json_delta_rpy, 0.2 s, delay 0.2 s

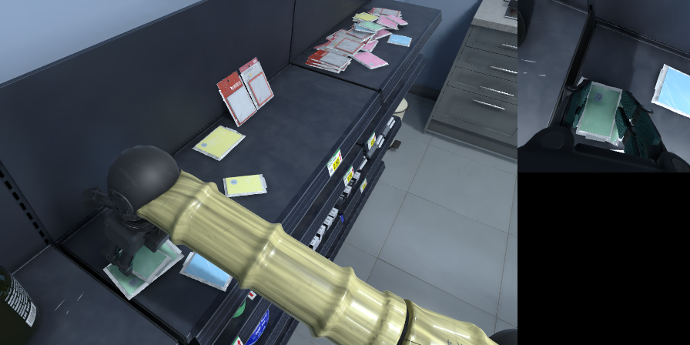R 1016 -470 36, 27 -25 -93, -69 -73 0, 52. Camera 888 -92 555, -17 -70 -69, -98 21 3

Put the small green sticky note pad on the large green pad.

{"arm": {"position": {"x": 0.4, "y": -0.7, "z": 0.1}, "grip": 0.62}}
